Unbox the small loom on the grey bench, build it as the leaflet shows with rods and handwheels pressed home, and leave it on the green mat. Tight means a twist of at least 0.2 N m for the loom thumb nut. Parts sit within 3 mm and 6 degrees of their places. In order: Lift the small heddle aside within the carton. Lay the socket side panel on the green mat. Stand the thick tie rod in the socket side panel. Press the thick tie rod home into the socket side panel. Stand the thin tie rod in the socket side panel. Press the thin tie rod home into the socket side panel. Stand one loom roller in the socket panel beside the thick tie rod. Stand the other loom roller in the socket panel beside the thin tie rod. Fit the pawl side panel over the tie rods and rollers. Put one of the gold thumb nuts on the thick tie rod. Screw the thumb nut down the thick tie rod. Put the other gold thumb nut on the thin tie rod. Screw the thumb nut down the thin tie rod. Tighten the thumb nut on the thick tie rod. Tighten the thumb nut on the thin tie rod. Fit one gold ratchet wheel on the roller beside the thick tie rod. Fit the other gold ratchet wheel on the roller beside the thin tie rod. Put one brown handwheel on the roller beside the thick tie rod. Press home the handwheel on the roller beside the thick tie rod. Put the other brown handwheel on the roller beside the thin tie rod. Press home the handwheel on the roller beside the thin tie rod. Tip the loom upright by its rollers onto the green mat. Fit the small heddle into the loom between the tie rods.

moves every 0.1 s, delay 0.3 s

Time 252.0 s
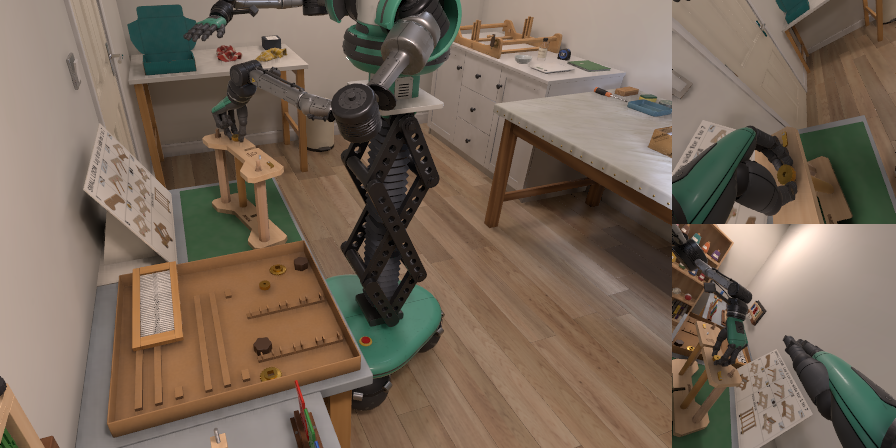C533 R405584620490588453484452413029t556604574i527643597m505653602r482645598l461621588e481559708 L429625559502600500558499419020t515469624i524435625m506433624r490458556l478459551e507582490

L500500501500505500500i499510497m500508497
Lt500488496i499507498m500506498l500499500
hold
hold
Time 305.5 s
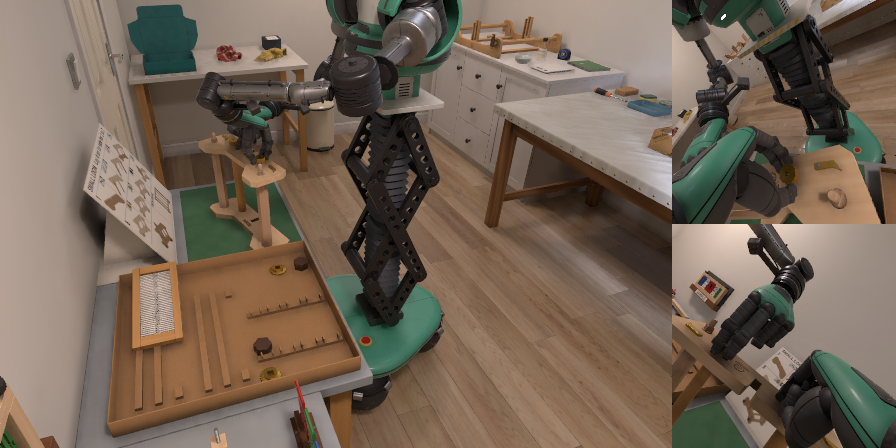C533 R432627548460577451452436440000t521544580i517551625m506544574r490541566l478539559e493614665 L448625524502600499454500411022t512472624i523434625m506437624r491460556l478459551e512568479

L499505498499442501500i499493502m500499501
Ri501493497 L499505498499445500500t500500501i500492502
L499506499499449500500t501498500i501495501m500498501r499500510l501502509
Ri501493497 L499506499499451501500t501493499i501499501m500501500r499500508l501502508
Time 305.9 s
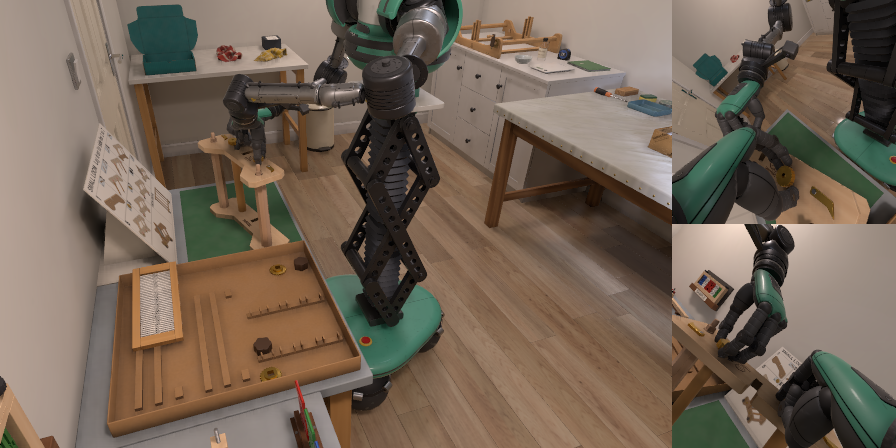C533 R432628548459577451452436440000t521544580i516552626m506544574r490541566l478539559e493614665 L449625524502600498529497404028t514476624i523434624m506433624r491460556l478459551e530564470

R500514499 L499506498498453501500t500499500i501498501m500499501r500500504
Ri501492497 L499506497498452500500i501496501r500500502
Ri501492497 L499506497499450500500t500503501i501495502r500500502l500500501
L498506497499447501500i500494502m499499501
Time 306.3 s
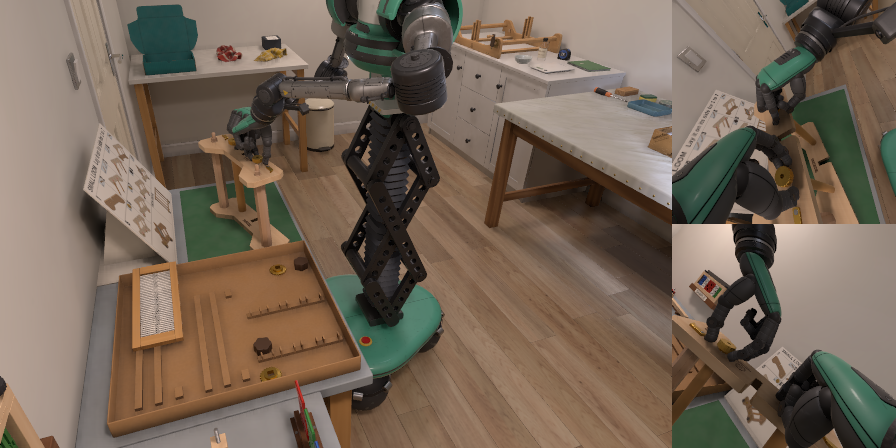C533 R432628548460577451452436440000t521544580i516552626m506544574r490541566l478539559e494614665 L449625524502600498584497445025t515473624i523434624m507432625r490460564l479461558e538562468

Ri501491497 L498506498498444501500
L498506498498444500500t503501500i500495501
Ri501491496 L498506499498449500500i500495501
L498506498498461500500t504501500
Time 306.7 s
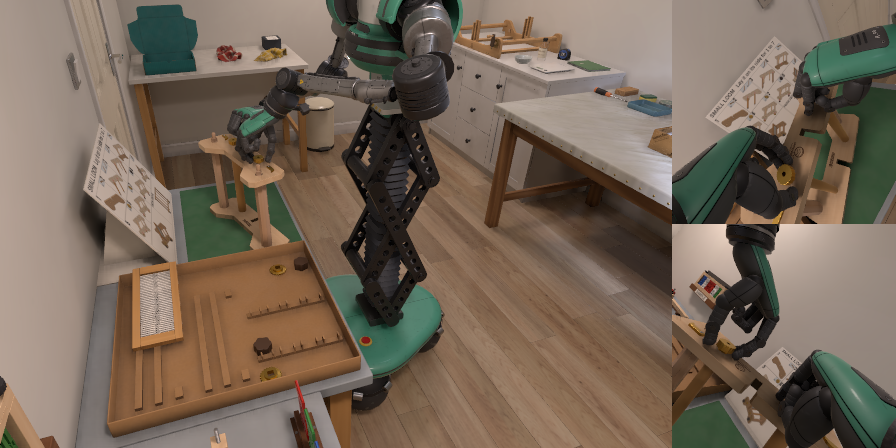C533 R432628548459577451452436440000t521544580i516552626m506544574r490541566l478539559e494614665 L449625524502600499599498511029t513475624i524433625m506431625r490460566l479461559e534568470

Ri502490496 L499506499499478500500t505500501
Lt508499501
hold
Lt510498500i500498500
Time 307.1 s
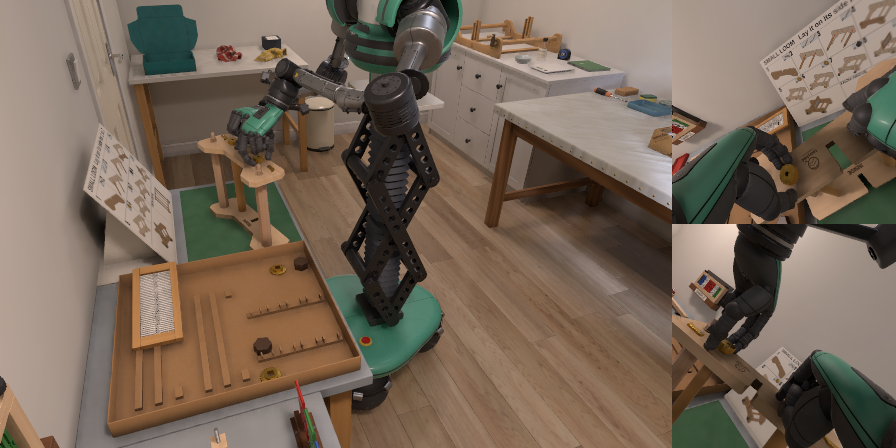C533 R432628549459577451452436440000t521544580i516552626m506544574r490541566l478539559e494614665 L449625524502600498574500567032t510477624i524430626m506431626r490460566l479461559e523576477

Lt511498500m500501500
L498506500500500499500t507493500i500506500m500505500
L499506500500501499500t505494500m500506500
L499506500500507500500i500507499m500506499
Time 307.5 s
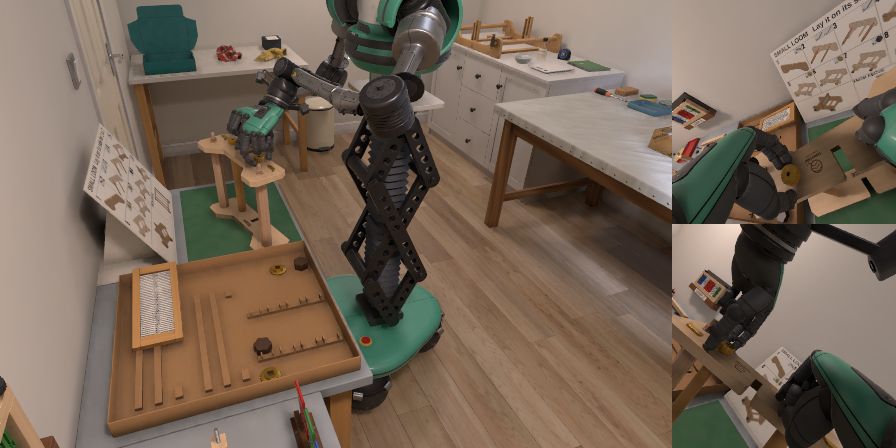C533 R432627549459577451452436440000t521544580i517551625m506544574r490541566l478539559e494614665 L449625524502600498573500569032t510477624i524429626m506431626r490460566l479461559e523576477

L500506500501517499500t504493500i500507499e512490491
L500506500501530499500
L499506499501544499500t503497500i499502500
L500507499502553499500t502492498i499504499m500503499r500500499l500499499
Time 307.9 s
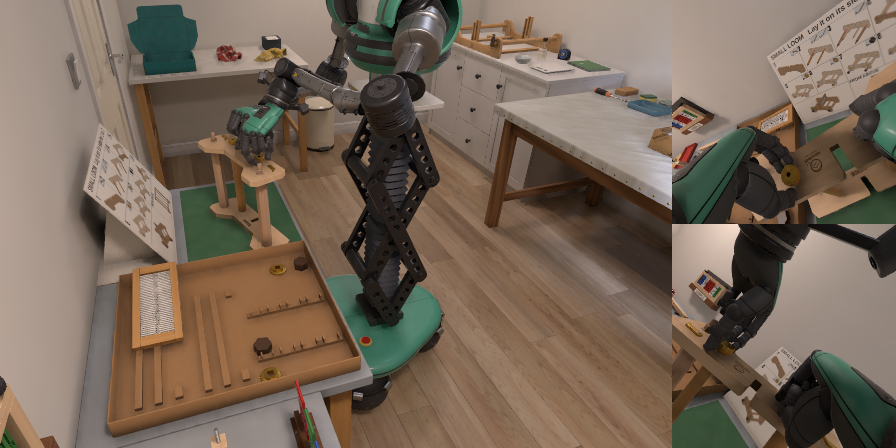C533 R432627549459577451452436440000t521544580i517550625m506544574r490541566l478539559e494614665 L449625524502600498580500561023t512474625i524435626m506438625r490460566l479461559e525575475

L500507499502556498500t500487496i499506498m500505498r500500497l501500497
Ri501493497 L500507499502549499500t499485495i500507498m500505498l501499497e518479491
L500506499502530499500t499485495i500507498m500505498r500500497
Ri501494497 Lt499485496m500504499r500500497l501500498
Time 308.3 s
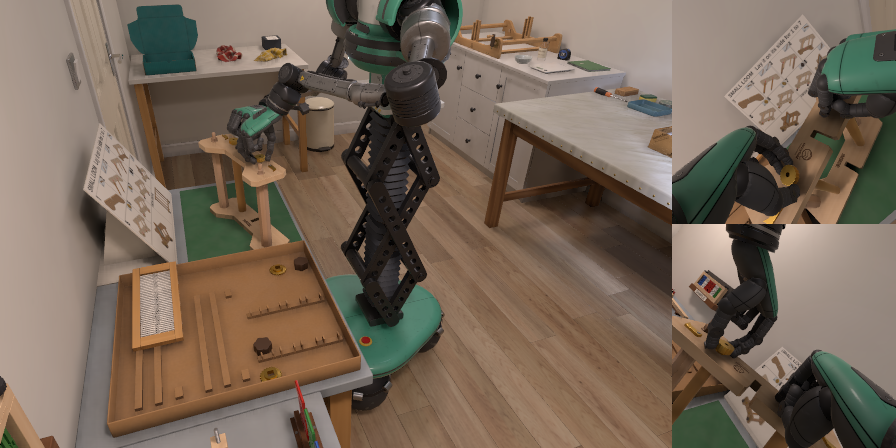C533 R432627549459577451452436440000t521544580i517549625m506544574r490541566l478539559e493614665 L449625524502600498600498498020t517472625i523436625m506440624r490460565l479461558e537566469

R499514499 L500506499500502499500l500500498
Ri501494497 Lr500500497l500500498
R500514498i501495498
L500506499500503499500t499486496r500499497l500499498
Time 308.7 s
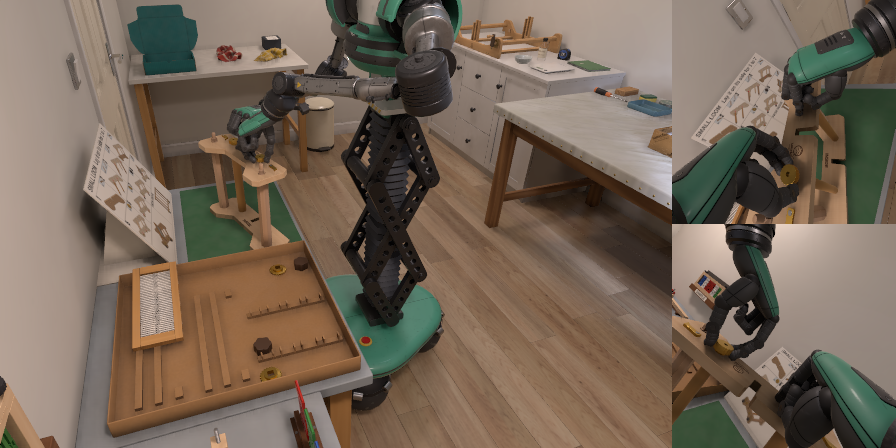C533 R432627549460577451452436440000t521544580i517549625m506544574r490541566l478539559e493614665 L449625524501600499596498473018t516472624i524436625m506440624r490460561l479461555e539562468

L500505499500509499500
Ri501496498 L500506499500517498500
L500506499501529498500r500499498l500499498e496493499
L500506498501539498500
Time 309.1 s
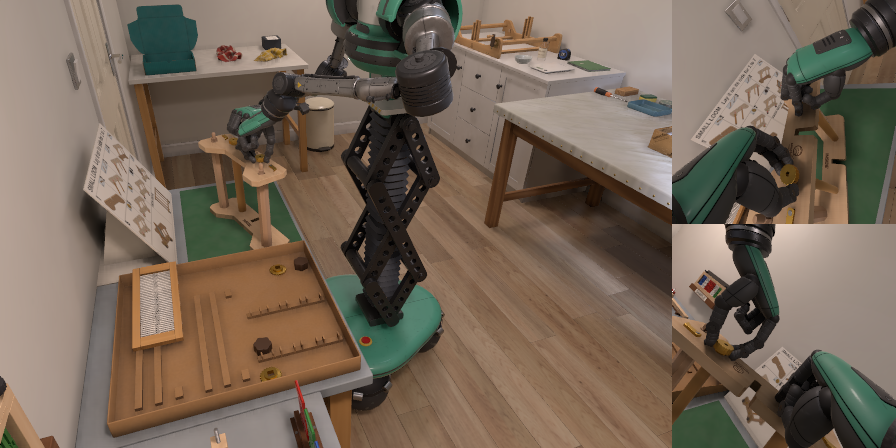C533 R432627548460577451452436440000t521544580i517549625m506544574r490541566l478539559e493614665 L449625524501600498595498468018t516471624i524436625m506440624r490459558l479459553e539562468

Ri500496498 L500506498501545498500
Ri500497498 L500506498501549498500t498486496i499507499m500504498r499498499
L500506499501544498500
L500506499501526499500
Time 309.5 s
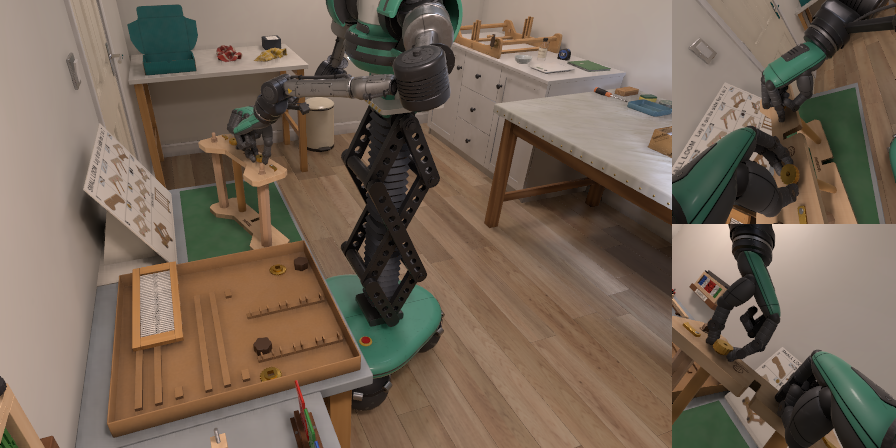C533 R432627548460577451452436440000t521544580i517549625m506544574r490541566l478539559e493614665 L449625524501600498569498428018t516471624i524436625m506441624r490458556l478459551e536560468

Ri500497498
hold
hold
hold
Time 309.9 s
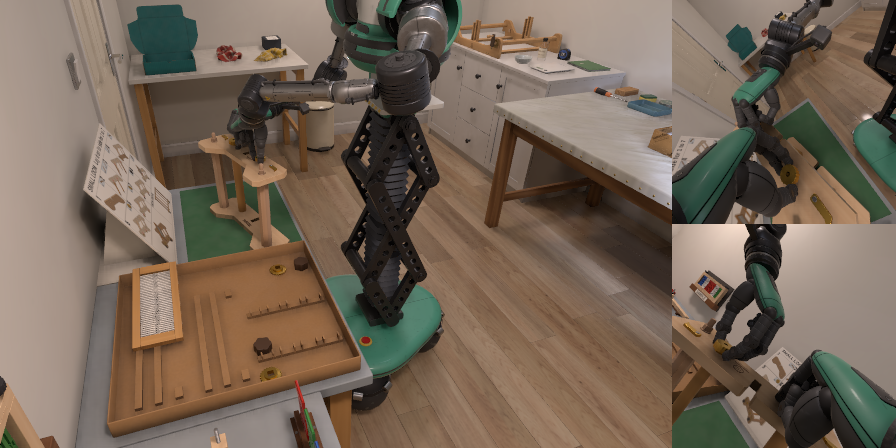C533 R432627548460577451452436440000t521544580i517550625m506544574r490541566l478539559e493614665 L448625524501600499536499407018t514471624i524436625m506440624r490457556l478458551e530563470

L500506498499508498500
Ri500497498 L500506498499517498500t501486496m500505498
L500506497500533499500
L500506497500548499500e462506516
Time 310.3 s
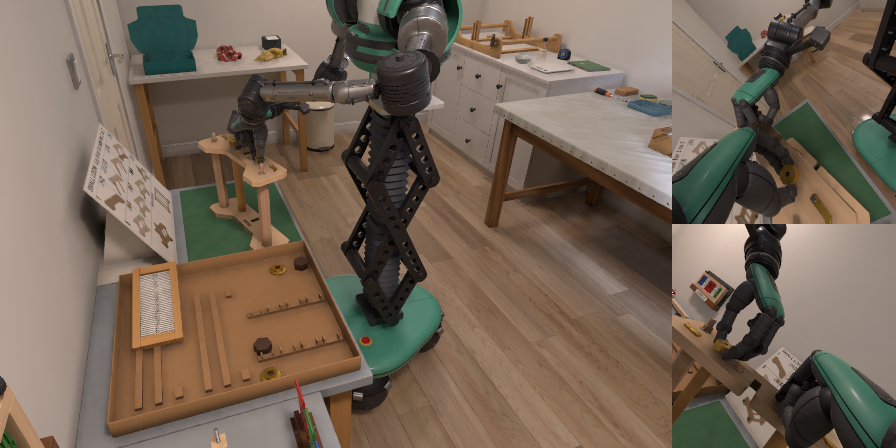C533 R432627548460577451452436440000t521544580i517551625m506544574r490541566l478539559e493614665 L449625524501600499533499406018t514471624i524436625m506440624r490457556l478458551e529563470

L500507497500556498500e454504522
L500506498500555498500e455503525
L500506497500536498500
L500506497499516499500
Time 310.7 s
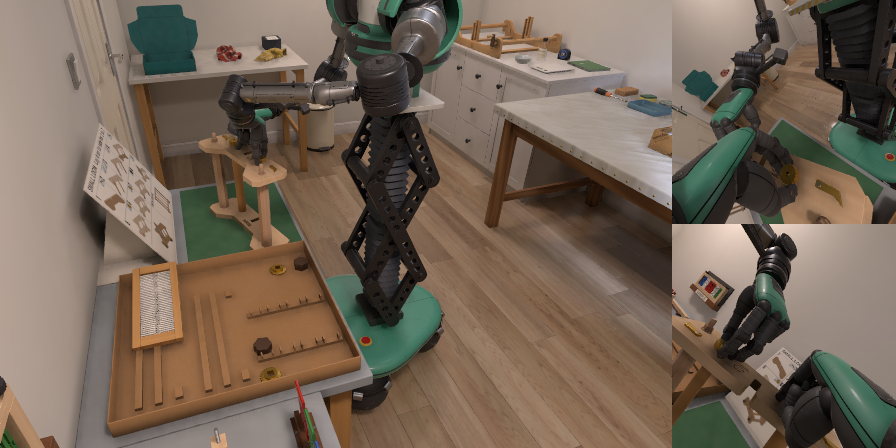C533 R433627548460577451452436440000t521544580i517551625m506544574r490541566l478539559e493614665 L449625524501600499476499403018t514471624i523436625m506440624r490457556l478458551e516565476

hold
hold
Ri501495498
Lt502487496
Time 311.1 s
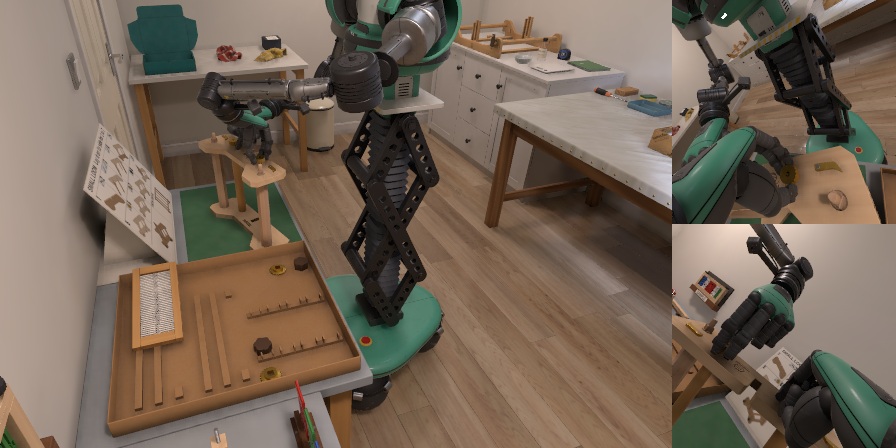C533 R432627548460577451452436440000t521544580i517552626m506544574r490541566l478539559e494614665 L449625525502600499447500415018t514471624i523436625m506440624r490457556l478458551e508565480

L498501499500500500500
hold
hold
hold
Ri501494498 L499500499500500500500
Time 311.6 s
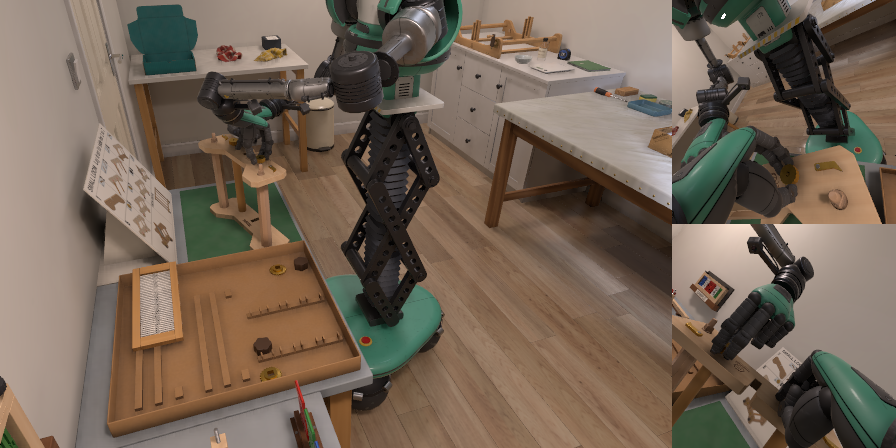C533 R432627548460577451452436440000t521544580i517552626m506544574r490541566l478539559e494614665 L449625525502600499447500415018t514471624i524436625m506440624r490457556l478458551e508565480

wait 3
Ri501494497 L499501499t502487497
L500503498500504500500t501494499i500503499m500503499
L501506497499505499500t500501500i500499500m500499500
L501506497499496499500
Ri501493497 L500506497499482500500t500501500i500498500m500498500
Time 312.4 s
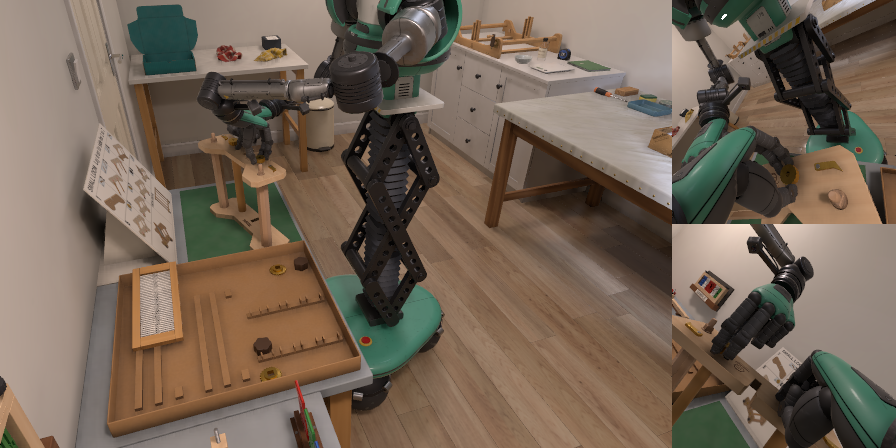C533 R432627548460577451452436440000t521544580i517551625m506544574r490541566l478539559e494614665 L449625525502600500446500416019t514472624i524436625m506440624r490457556l478458551e508565480

Ri501493497 L500506497499464500500t500502500i500497500m500498500
Ri501493497 L500506497498449500500t501503500i500495501m500497500e542497477
Ri501493497 L500506497498441501500t502504500m500497500e548493476
Ri501493497 L499506498498440501500i500493501e547491480
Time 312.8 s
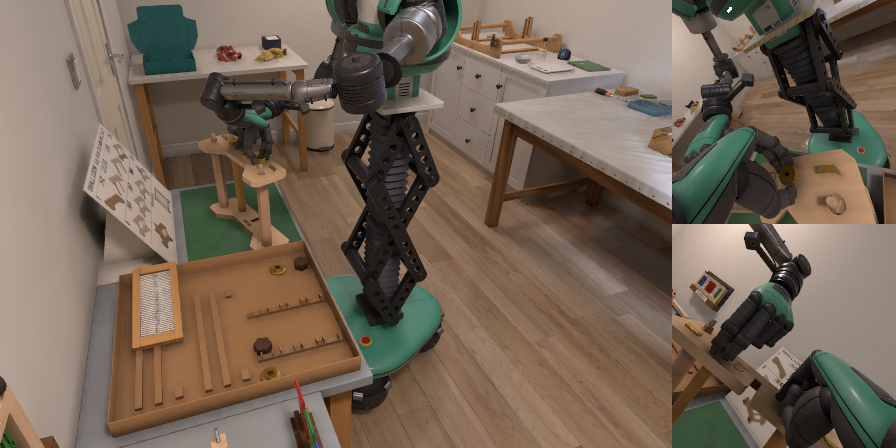C533 R432627548460577451452436440000t521544580i517551625m506544574r490541566l478539559e494614665 L449625525502600499465499406022t512473624i524435625m506437624r490457556l478458551e513566477

L499506499499444501500t501500500i500492501e542491485
Ri501492497 L498506499499448501500i500490502e532490490
L498506498499451501500i500491502
R499514499 L499506498499454500500t500499500i500490502m500502500e519501497
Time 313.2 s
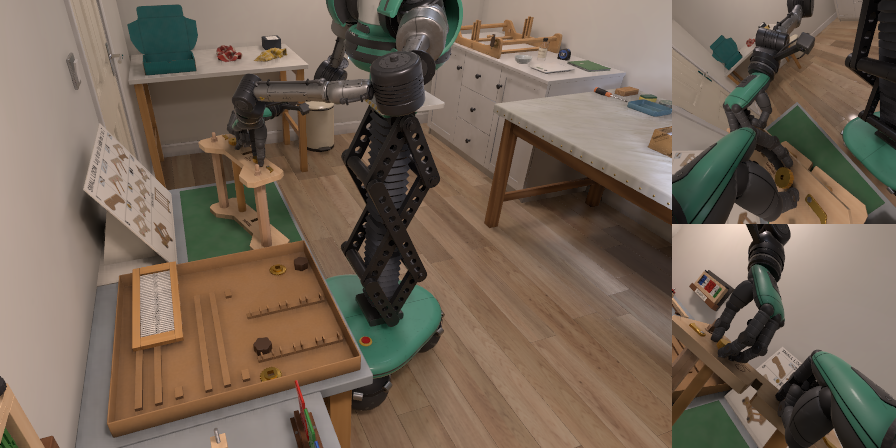C533 R432627548459577451452436440000t521544580i517552626m506544574r490541566l478539559e493614665 L449625524503600498543497410028t514477624i523435624m506433624r490457556l478458551e531562469

L499507498499455500500i501490502e513511500
L499507497498453500500i501490502
L499507496498450500500m499505500
L498507495498447500500i501490502
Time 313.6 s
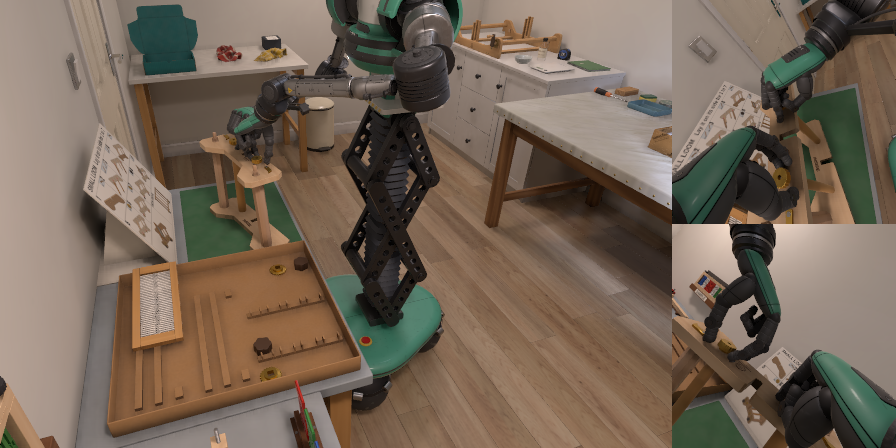C533 R432627548460577451452436440000t521544580i517552626m506544574r490541566l478539559e493614665 L449625525502600499588497453028t514475624i523433625m506432625r490457556l478458551e539562468

Ri501491496 L498507495498443500500m499507499
L499507495498443500500m499508499
L500506496498449499500m499507498
L500506497498463499500t501496500i500504500m500501499r500503511l501503509e471518518
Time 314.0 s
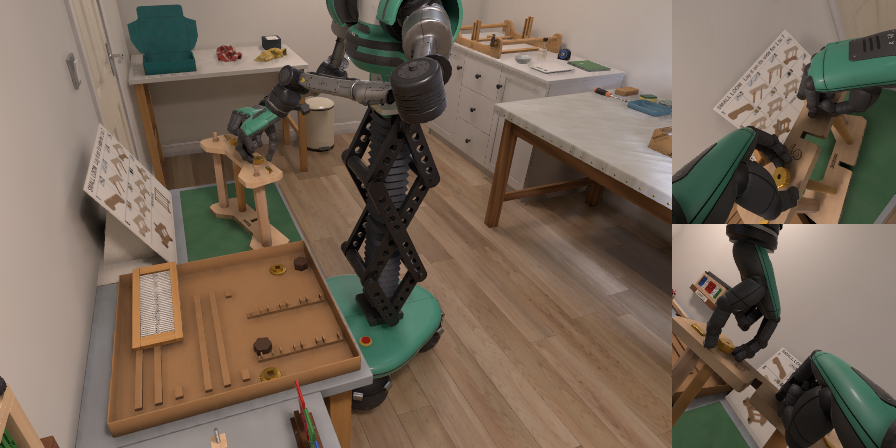C533 R433627548460577450452436440000t521544580i517552626m506544574r490541566l478539559e493614665 L449625525501600499597499522030t514475624i524429626m506432626r490457556l478458551e534569470

Ri501491496 L499506498i499507500m501498500
L499506498499501498500t502500500i499508499
L500506498500517498500i499509499
Ri501492497 L500506499501531498500t502495500i499505499m500501500
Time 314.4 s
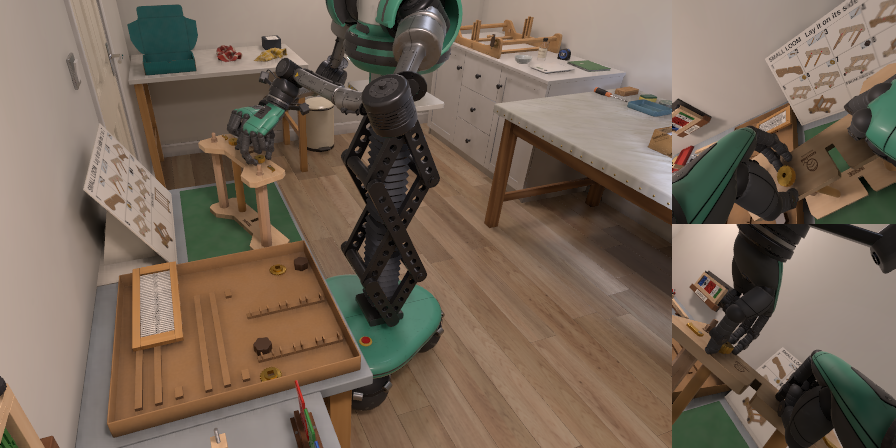C533 R432627548460577451452436440000t521544580i517551625m506544574r490541566l478539559e493614665 L449625524500600499574501567031t513477624i525429626m506434625r490460564l479461558e524576476

Ri501493497 L500506499501545497500t500489498i499506498m500504498r500500498l500499499
L500507501502554497500m500504499r500500497l500499498
Ri501494497 L500507499502557498500t499490498i500504499l501500498
L500506499502548499500r500500497l501500497e517478491
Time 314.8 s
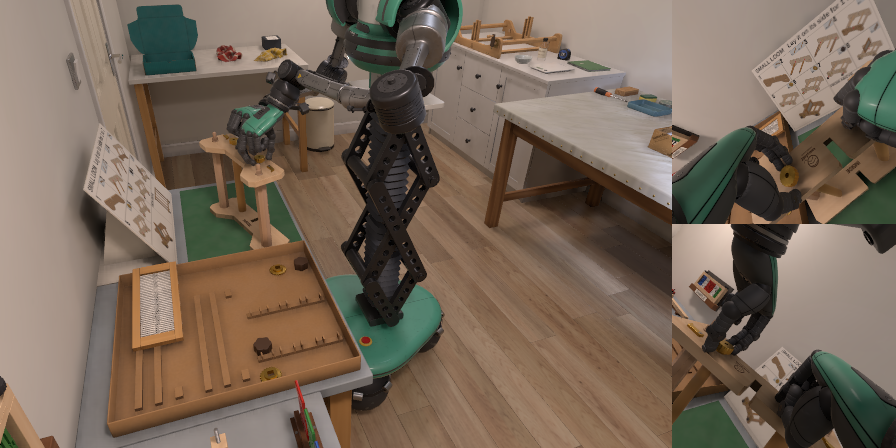C533 R432627548459577451452436440000t521544580i517549625m506544574r490541566l478539559e493614665 L449625524502600498594499535027t516476625i523433625m506434625r490460566l479461559e531571472

Ri501495498 L500505498501528500500t499492498i500503500m500502499e507485495
Lt499490498i500504500m500503499r500499497
Lt499489497i500505499m500504498l500499498
Ri501495498
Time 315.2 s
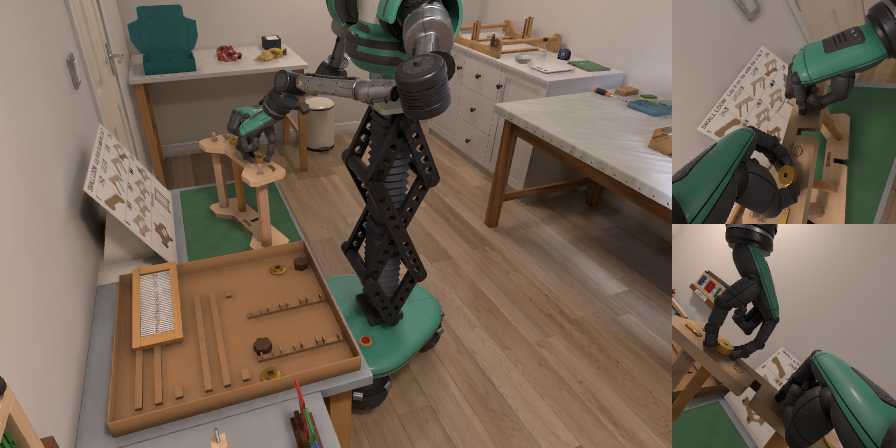C533 R432627548460577451452436440000t521544580i517549625m506544574r490541566l478539559e493614665 L449625524502600498597498474022t517472624i523435624m506436624r490460562l479461556e539562468

R500514499i501496498 Lt499493498i500504499m500503499
L499504499t500499500i500501500m500501500r500500501l500501501
L499503499t500501500i500499500m500499500
Lt500502500i500498500m500498500
Ri500496498 Lt500502500i500497500m500497500
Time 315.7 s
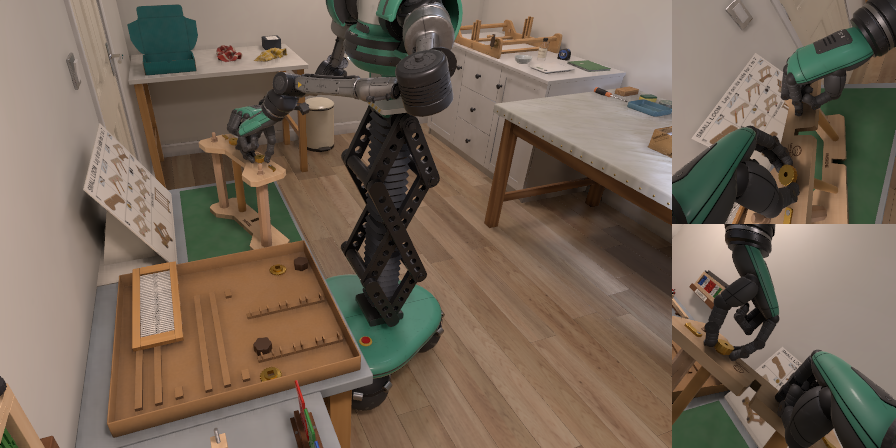C533 R432627548460577451452436440000t521544580i517550625m506544574r490541566l478539559e493614665 L449625524501600498596498473021t517472624i523436624m507436624r490459560l479460555e539562468

Lt500503500i500497500m500497500
Li500496501
L498503498500500500500t500501500i500498501m500501500
Ri501496498 L497503497
L497503496t498498501i500496501m500502501r500501505l501500504
L497503497500501500500t498497501m500503501
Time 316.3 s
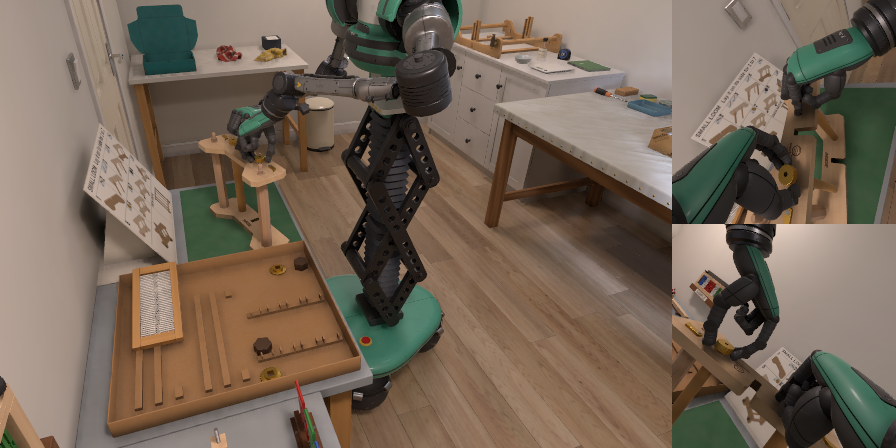C533 R432627548460577451452436440000t521544580i517551625m506544574r490541566l478539559e493614665 L449625524502600498596498472026t517474624i523434624m507433624r490459561l478461555e539562468

L498503498500505500500m500504501
L498504498500511500500t498495500m499500500l500500501
L499504498501519499500t498496499i500501500m500502499
L499504498501531498500t499489497i500505500m500505498r500499498l500500499
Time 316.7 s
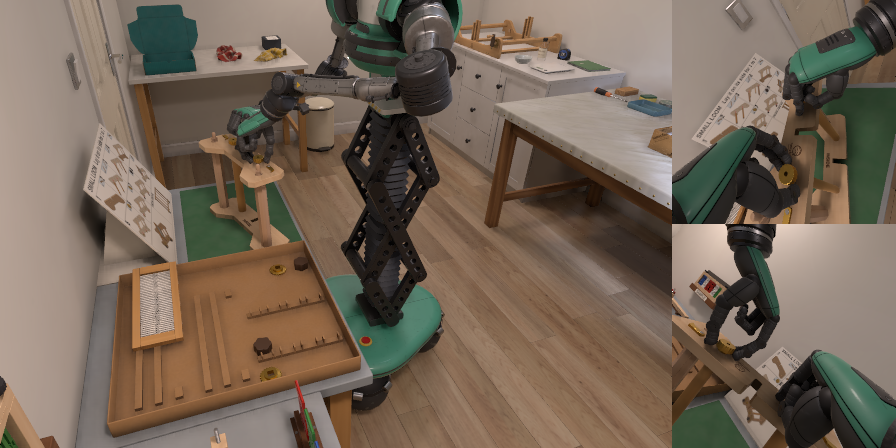C533 R432627548460577451452436440000t521544580i517552626m506544574r490541566l478539559e493614665 L448625523501600498595498470026t517473625i523431625m507435626r490460566l479461559e539562468

L499504498501540499500t500482494i500509498m500509496r500500497l501500497
Ri501494498 L499504498501546499500t500480493i499510498m499509496r500500497
L498504499501549499500t500480493m499510496r500500497l501500497
L498503499501540499500r500500497
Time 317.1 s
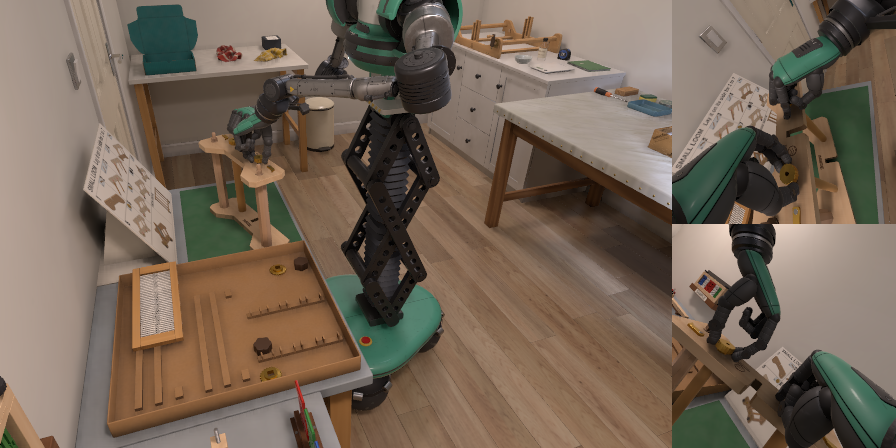C533 R432627548460577451452436440000t521544580i517551625m506544574r490541566l478539559e494614665 L448625523502600498577497436020t517470624i523433625m506437625r490460564l479461558e537561468

L499503499501521499500t499481494r500500497l500500498
Lr500500497l500500498
Ri501494497 L500503499
L499500499500500500500i500508498r500499497l500499498
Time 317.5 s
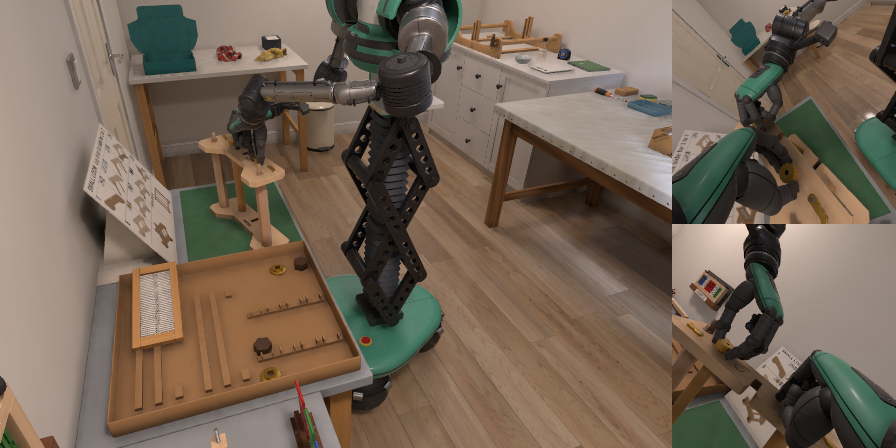C533 R432627548460577451452436440000t521544580i517551625m506544574r490541566l478539559e494614665 L448625523501600499536498407019t518469624i523433625m505438624r490460561l479461555e530564470

hold
hold
Ri501493497 Lt498482493r500499499l500499499
Ri501493497
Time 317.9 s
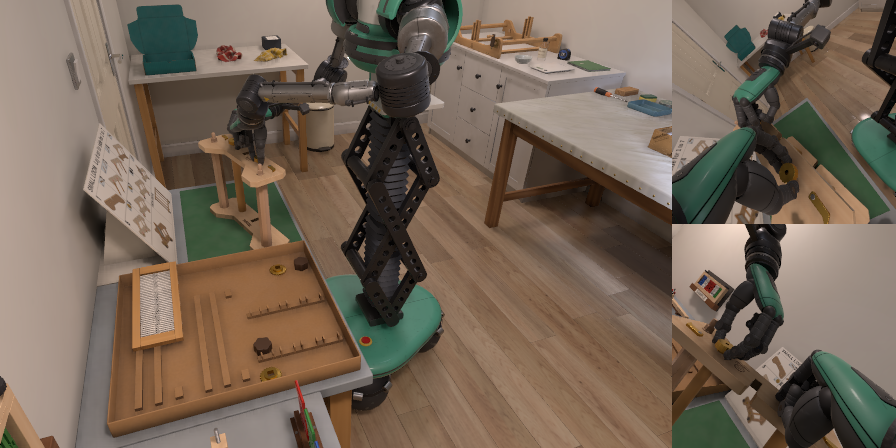C533 R432627548460577451452436440000t521544580i517551625m506544574r490541566l478539559e494614665 L448625523501600499536499407018t518469624i523433625m505438625r490459558l479460552e530564470

L499501499500501500500t498490497i500504499m500505498
L499503499499503500500t500499500i500501500m500501500r500501500l500501501
L499504499499501499500t500501500i500499500m500499500
Ri501493497 L500504499499493499500t500501500i500498500m500499500
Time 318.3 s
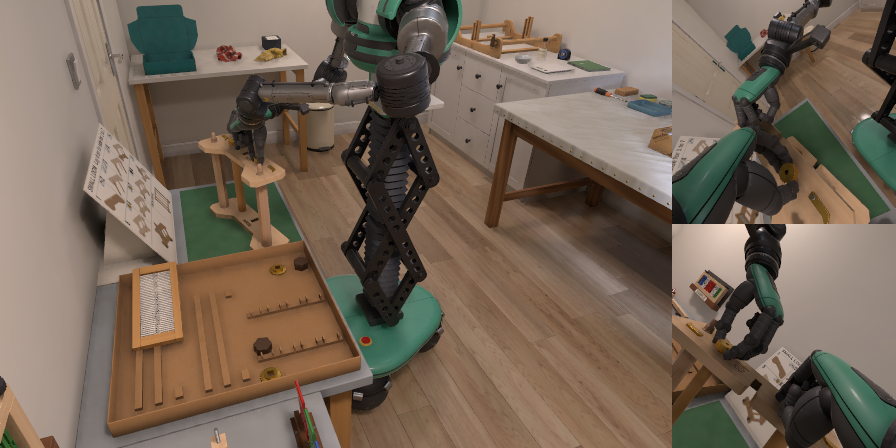C533 R432627548460577451452436440000t521544580i517551625m506544574r490541566l478539559e494614665 L448625523501600499536499407019t517469624i524433625m505437625r490459557l478459552e530564470

L500504499499480500500t500501500i500497500m500498500
Ri501493497 L500504498499465500500t500501500i500496501m500498500
Ri501493497 L500504498499456500500i500496501m500498500
L499504499499454501500i500496501
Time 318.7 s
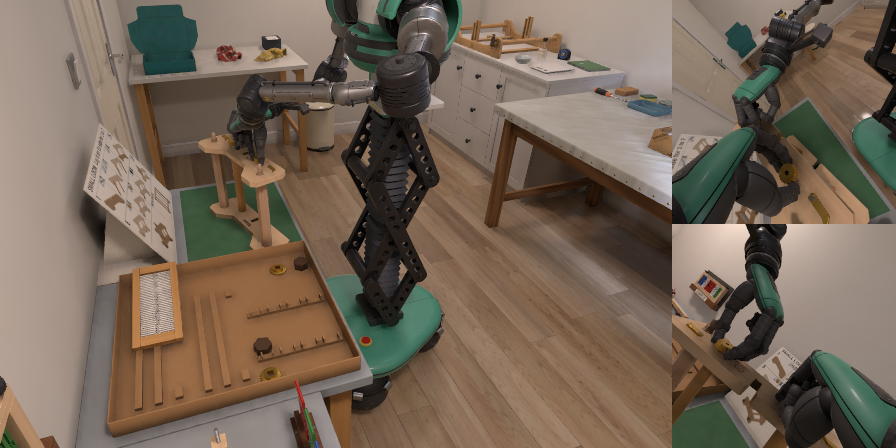C533 R432627548460577451452436440000t521544580i517551625m506544574r490541566l478539559e493614665 L448625524501600498545497411022t517472624i524433624m505436625r490460557l478460552e531563469

L499504499499454501500i500495501e513508500
L499504499499453501500i500494501e507513502
L499504499499451501500e497517505
L498504499499450501500t502500500i500495501
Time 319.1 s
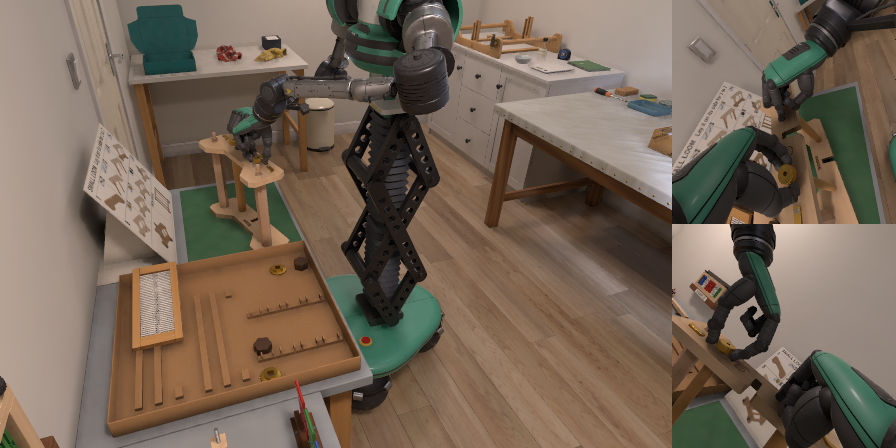C533 R432627548460577451452436440000t521544580i517551625m506544574r490541566l478539559e493614665 L449625523502600498588497453025t517472624i524432624m505434625r490460557l478460552e539562468

L498504499499448501500
Ri501492497 L498504499498446501500
L498504499498445501500t503499500i499498501
L498504499499458501500
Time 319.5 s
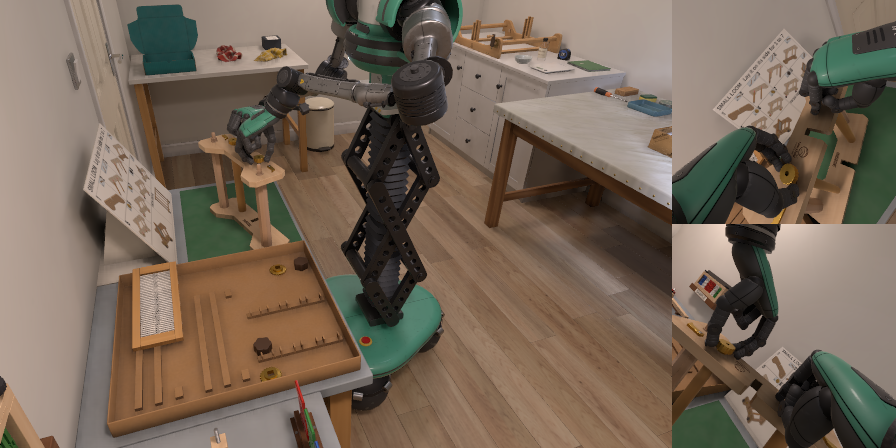C533 R432627548459577451452436440000t521544580i517551625m506544574r490541566l478539559e493614665 L449625523502600498598498519027t516473624i524428625m505434625r490460557l478460552e535570470

L498504500499479500500t506498500
Li500501500
Lt510497499i500502499
L498504500500499500500t509498499
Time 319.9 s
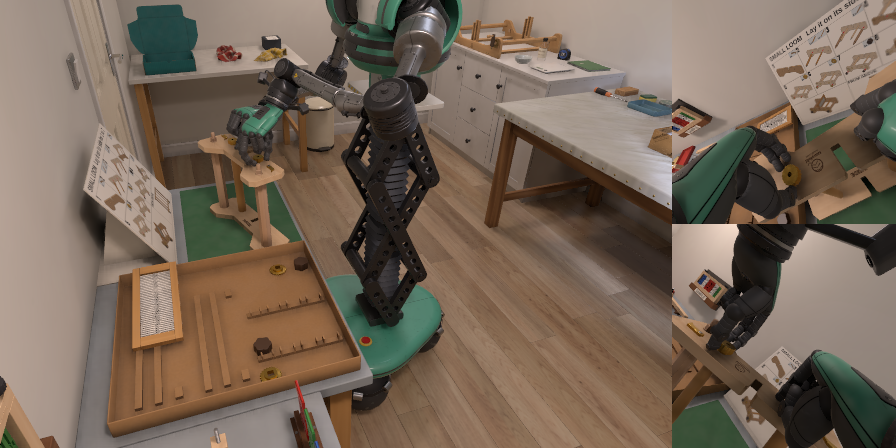C533 R432627549459577451452436440000t521544580i517551625m506544574r490541566l478539559e493614665 L449625523502600498573500568029t512474624i523426626m505434625r490460557l478460552e524578477

Lt510498499e498498500
L498504501t507502501i501499501m501499501r500500502l501500502
L498503501500501500500t502503501i501504500m501504500r500500509l501501507
L498504501500502500500t501503501i501510500m501504500
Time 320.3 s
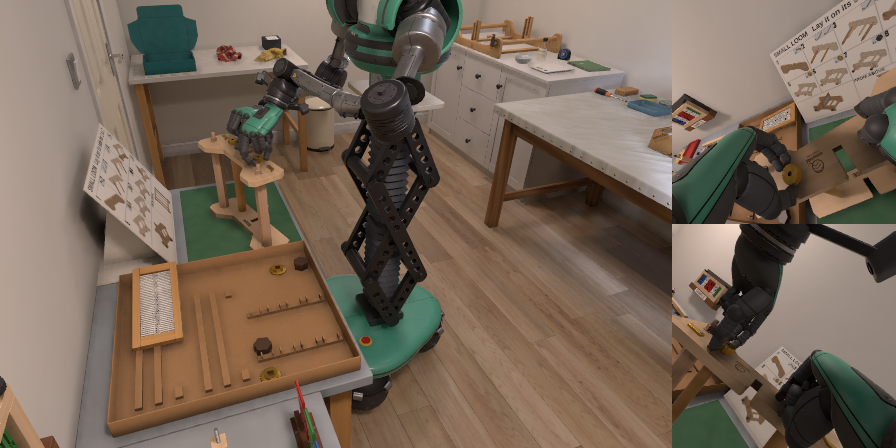C533 R432627549459577451452436439000t521544580i517551625m506544574r490541566l478539559e493614665 L449625523502600498573500569028t514473623i523428625m505434625r490460557l478460552e524578477

L498504501501507500500t501500501i500501500m500500499
Ri501493497 L499504500501512500500t503491499i499501499m500501499r499500500l500499500
L499504500501522499500t504483496i499503498m499505497r500500497l500500497
L499504499501533499500t504481494i499507498m499508497r500500497l501500497
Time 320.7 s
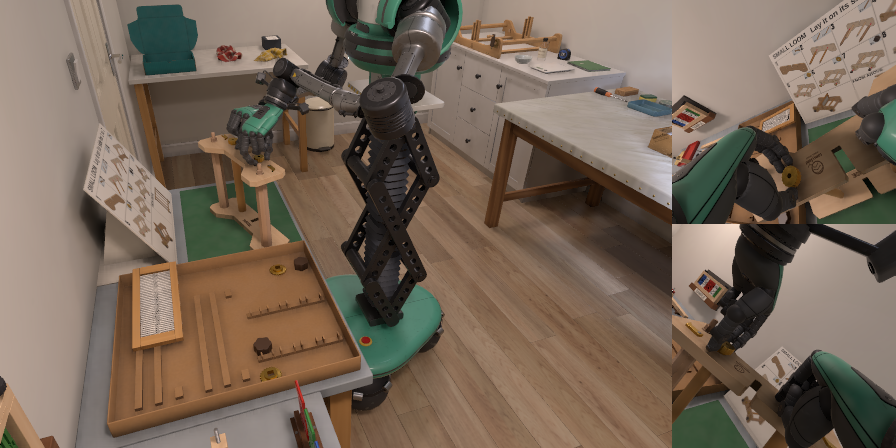C533 R432627549459577451452436440000t521544580i517550625m506544574r490541566l478539559e494614665 L449625524502600498576500565025t513475624i524434625m507436625r491460566l479461559e524577477

Ri501493497 L499504499501540499500r500500497l501500497
L499503499501543500500t501484495i499508498m500507498r500500497l501499498
Ri501494497 L499504500501544499500t500484495l500500498
L499504500501544499500r500500497l500500498
